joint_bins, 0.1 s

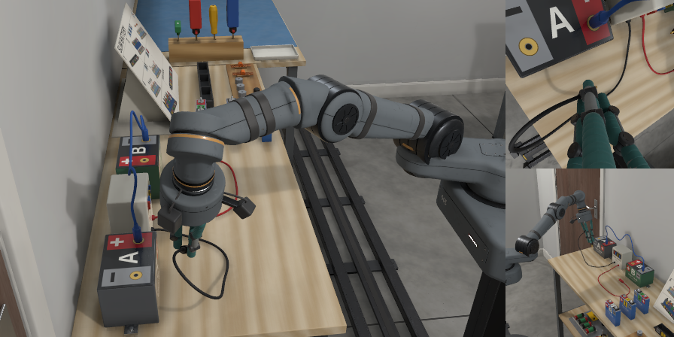R joints 19 -45 58 36 -57 110 -33, 682 60 123, 9 -36 -93, 39 -85 36, 19. Torso joints 682. Base. Camera 668 854 777, -11 -84 -53, -99 13 1

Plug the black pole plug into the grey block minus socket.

136 121 126 124 136 123 137 0 128 128 128 128
